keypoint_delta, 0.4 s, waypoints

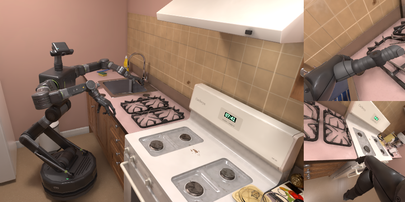R -287 734 1356, 1 100 0, 98 -1 -21, 96, tips 15 -10 123, 22 113 121, 4 115 124, -10 42 111, -28 92 108. L -92 747 1921, 26 96 1, -90 25 -35, 80, tips 122 -2 32, 21 -95 125, 4 -99 125, -13 -95 122, -28 -88 109. Base. Camera 1756, 2 42 91, 100 -5 0

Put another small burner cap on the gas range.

R500501500505500500496499500t501499500i500500500m500500500r500500500l501501499 L567523532513503496513490511t500500500i500499500m500500500r500500500l500498499 B500501500
